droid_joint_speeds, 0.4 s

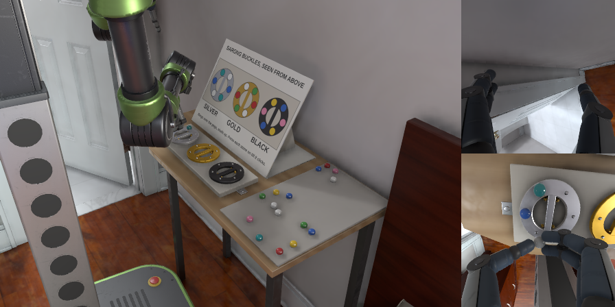R joints -57 5 90 31 -69 126, 284 196 51, 0 0 -100, 29 -96 0, 9, tips 0 -14 129, 12 13 131, -12 11 131. L joints 57 28 89 9 -107 12, 452 762 259, 41 63 -66, -16 -66 -73, 126, tips 0 75 145, 12 -74 147, -12 -74 147. Torso joints 694. Base. Camera -102 -991 749, 38 75 -54, 89 -45 -1

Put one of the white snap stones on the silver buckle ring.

[0.00, 0.01, -0.03, 0.00, 0.02, -0.01, 0.96, 0.000, 0.000, 0.000, 0.000, 0.000, 0.000, 0.000, 0.000, 0.000, 0.00, 0.00, 0.00, 0.00, 0.00, 0.00, 0.00, 0.000, 0.000, 0.000, 0.000, 0.000, 0.000, 0.000, 0.000, 0.000, 0.000, 0.000, 0.000, 0.000]
